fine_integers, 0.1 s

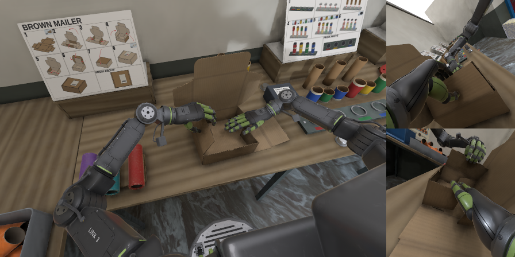R 469 -129 14, -23 39 -89, 4 92 39, 30, tips 54 104 75, 27 144 97, 4 153 102, -18 144 98, -40 121 87. L 464 58 149, 2 -52 -85, -4 85 -52, 46, tips 15 -16 124, 21 -77 125, 4 -78 125, -12 -78 122, -28 -80 109. Base. Camera 82 173 686, 58 -10 -81, -21 -98 -3
46898,-12932,1437,54,-28447,-5895,2957,5419,10394,7482,2672,14369,9650,432,15332,10182,-1759,14445,9760,-3974,12126,8743,46425,5844,14859,-683,30116,-8531,4617,1516,-1642,12449,2106,-7745,12541,393,-7772,12501,-1210,-7768,12157,-2791,-8022,10932,0,0,0

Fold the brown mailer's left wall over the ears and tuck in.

46606,-13041,506,-81,-28043,-5706,2939,5219,10494,7482,2678,14294,9722,425,15334,10179,-1755,14455,9749,-3962,12277,8300,46613,3553,14669,-702,30084,-8585,4378,1555,-1915,12418,2089,-7711,12553,409,-7815,12453,-1201,-7756,12152,-2789,-8025,10930,-11,-4,1
